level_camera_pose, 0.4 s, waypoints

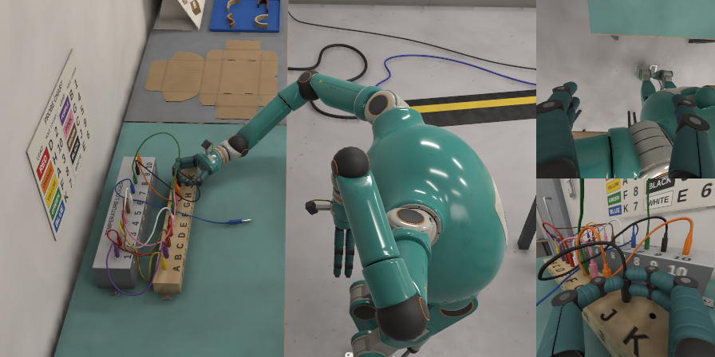R -269 1372 1453, -76 0 -65, -65 -2 76, 4, tips 0 -11 130, 12 8 131, -12 11 130. L 163 1099 958, 0 100 0, 4 0 100, 126, tips 0 75 145, 12 -74 147, -12 -74 147. Base. Camera 1449, 0 69 73, 100 0 0
R433843613424500435435498576004t500500500i500500500m500500500 L541775490500600500504500600126t500500500i500500500m500500500 B500500500

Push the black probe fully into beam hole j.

R433843613424501435435498576026t500489500i500511500m500510501
